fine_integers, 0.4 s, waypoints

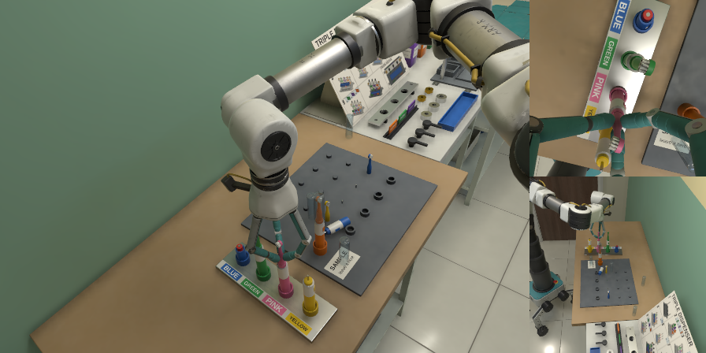R 323 -395 996, 0 0 -100, -81 -58 0, 6, tips 0 -10 196, 7 5 196, -8 4 197. Base. Camera 283 50 1610, 8 -74 -67, -99 0 -11
32334,-39526,99600,27952,-14305,49,554,0,-975,19633,714,528,19636,-780,423,19658,0,0,0

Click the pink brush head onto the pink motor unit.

32223,-39620,99635,27938,-14269,-65,1619,0,802,18987,-1585,-856,18567,1608,-913,18556,-8,-5,2
